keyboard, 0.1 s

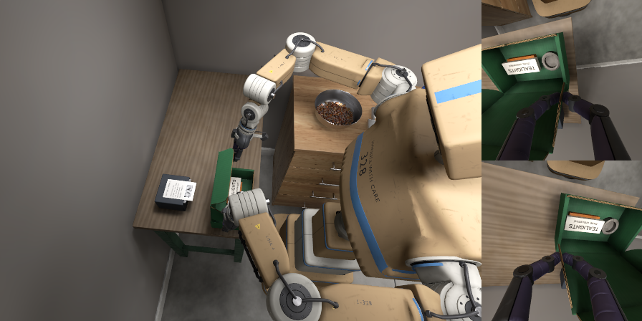R 2 840 490, -26 95 -15, 4 -14 -99, 0, tips 0 -8 145, 0 6 146. L -21 839 253, -22 95 20, -23 15 -96, 0, tips 0 7 146, 0 -7 146. Base. Camera 1856, 3 87 49, 100 -3 0

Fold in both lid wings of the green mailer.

R> d1 f1 s5 k1 e4 j1 L> d2 f1 w4 i1 q4 j1
